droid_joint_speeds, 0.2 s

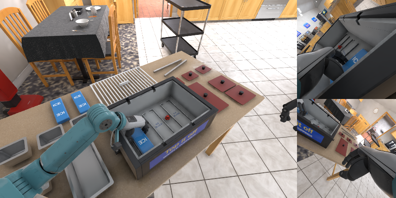R joints 43 57 -20 100 75 -76 -14, 517 -348 184, 2 1 -100, 82 58 2, 20, tips 15 29 124, 24 64 125, 6 64 125. L joints 13 27 -23 119 33 -72 -5, 427 150 21, 2 -2 -100, -78 62 -3, 50, tips 15 -14 125, 21 -79 126, 4 -79 125. Torso joints 317. Base. Head 16 46. Camera 142 22 561, 67 19 -72, 27 -96 0

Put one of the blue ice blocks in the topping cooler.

[0.00, 0.00, 0.00, 0.00, 0.00, 0.00, 0.00, 0.79, 0.000, 0.000, 0.000, 0.000, 0.000, 0.000, 0.000, 0.000, 0.000, 0.00, 0.00, 0.00, 0.00, 0.00, 0.00, 0.00, 0.47, -0.006, 0.053, 0.006, 0.001, -0.040, 0.003, 0.000, -0.028, 0.003, 0.000, 0.000, 0.000, 0.00, 0.00, 0.00]
